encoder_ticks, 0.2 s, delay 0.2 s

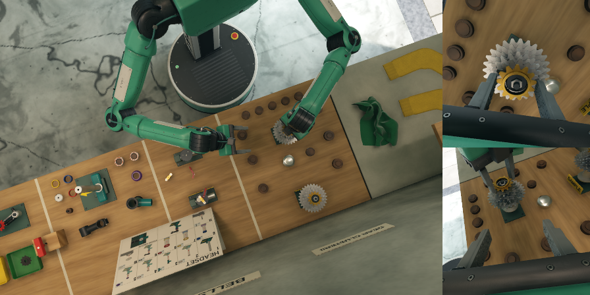R joints 37 46 -33 115 -97 63 -23, 575 -143 205, 30 75 -59, 93 -38 0, 77. L joints 68 18 -67 87 -112 104 164, 618 41 143, 0 0 -100, 98 20 0, 57. Torso joints 666. Base. Camera 652 -293 1457, -8 4 -100, 48 88 0
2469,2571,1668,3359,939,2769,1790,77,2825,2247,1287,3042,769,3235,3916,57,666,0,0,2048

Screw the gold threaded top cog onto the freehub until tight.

2469,2572,1668,3359,939,2769,1790,77,2822,2248,1285,3040,766,3231,3914,47,666,0,0,2048
